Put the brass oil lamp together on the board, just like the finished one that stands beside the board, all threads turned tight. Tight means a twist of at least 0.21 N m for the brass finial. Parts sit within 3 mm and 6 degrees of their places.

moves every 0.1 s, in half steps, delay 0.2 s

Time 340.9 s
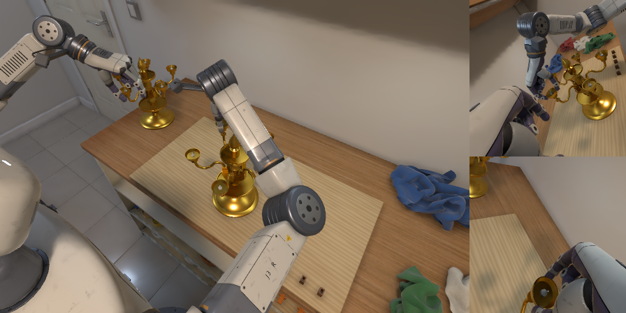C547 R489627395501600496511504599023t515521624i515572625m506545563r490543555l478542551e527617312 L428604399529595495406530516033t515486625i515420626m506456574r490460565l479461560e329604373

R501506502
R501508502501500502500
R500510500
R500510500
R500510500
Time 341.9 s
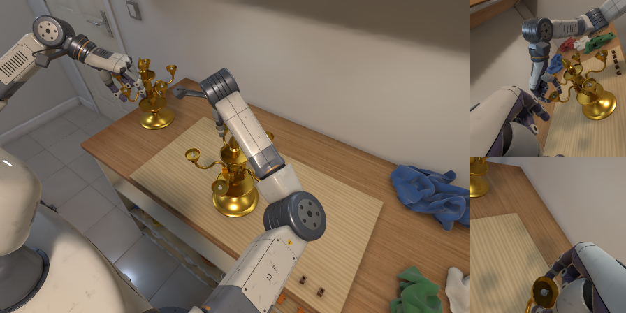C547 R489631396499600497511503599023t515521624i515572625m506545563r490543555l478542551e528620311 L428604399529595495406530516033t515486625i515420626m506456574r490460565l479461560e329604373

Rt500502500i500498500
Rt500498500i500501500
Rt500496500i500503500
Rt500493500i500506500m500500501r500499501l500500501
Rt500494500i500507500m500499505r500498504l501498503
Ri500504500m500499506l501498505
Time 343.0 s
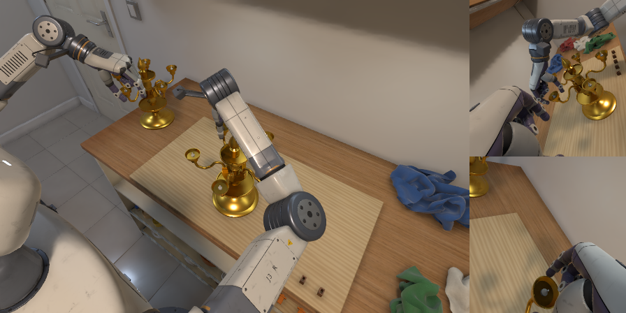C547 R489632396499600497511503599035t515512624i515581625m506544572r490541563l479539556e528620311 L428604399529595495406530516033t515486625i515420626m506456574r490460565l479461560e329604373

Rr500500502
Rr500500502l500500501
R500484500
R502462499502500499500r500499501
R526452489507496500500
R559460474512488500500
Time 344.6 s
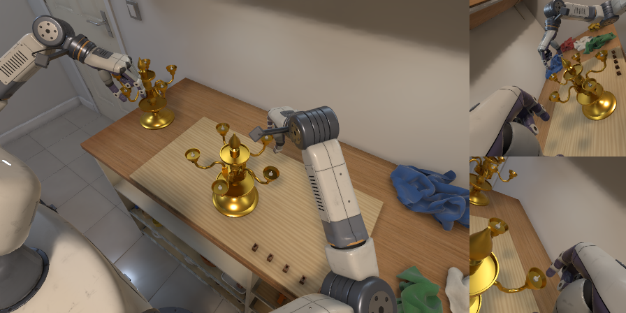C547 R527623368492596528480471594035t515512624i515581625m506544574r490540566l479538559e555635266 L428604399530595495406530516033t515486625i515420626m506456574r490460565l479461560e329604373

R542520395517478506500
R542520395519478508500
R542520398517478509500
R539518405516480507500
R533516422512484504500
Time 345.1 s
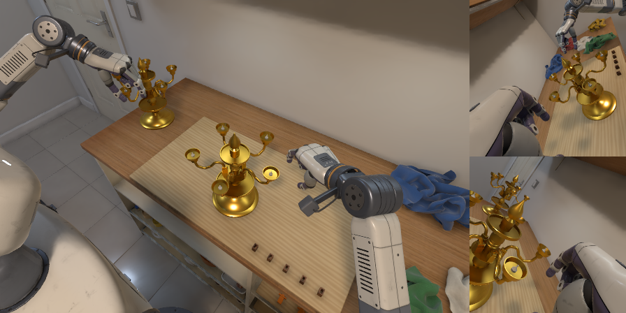C547 R538628342482589542465455582035t515512624i515581625m506544574r490540566l479538559e554643234 L428604399530595495406530516033t515486625i515420626m506456574r490460565l479461560e329604373

R523512444509488504500
R514508468
hold
hold
hold
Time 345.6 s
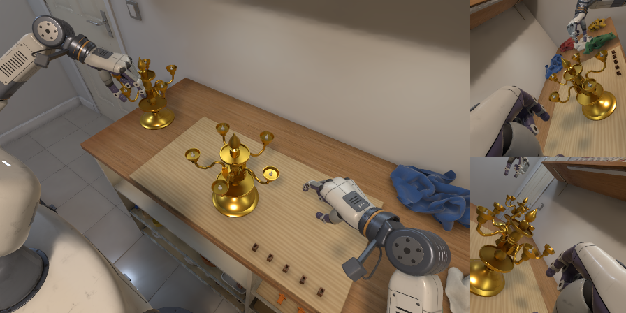C547 R544630327475584547459447574035t515512624i515581625m506544574r490540566l479538559e550645221 L428604399530595495406530516033t515486625i515420626m506456574r490460565l479461560e329604373

hold
hold
hold
hold
hold
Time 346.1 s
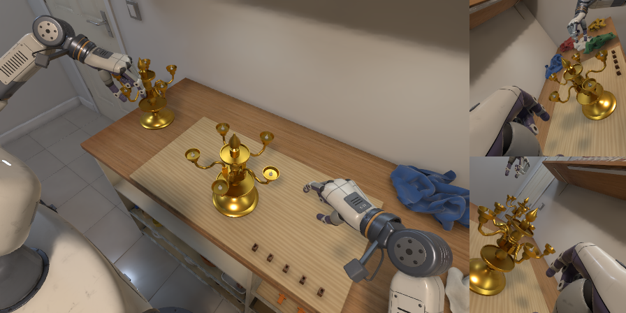C547 R544630327474585547459447574035t515512624i515581625m506544574r490540566l479538559e551645221 L428604399529595495406530516033t515486625i515420626m506456574r490460565l479461560e329604373

hold
hold
hold
hold
hold
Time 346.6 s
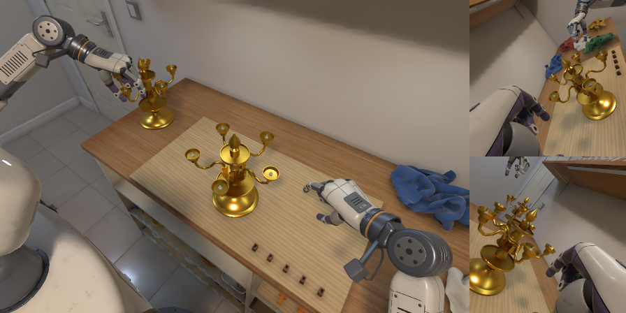C547 R544630327474585547459447574035t515512624i515581625m506544574r490540566l479538559e551645221 L428604399529595495406530516033t515486625i515420626m506456574r490460565l479461560e329604373

done
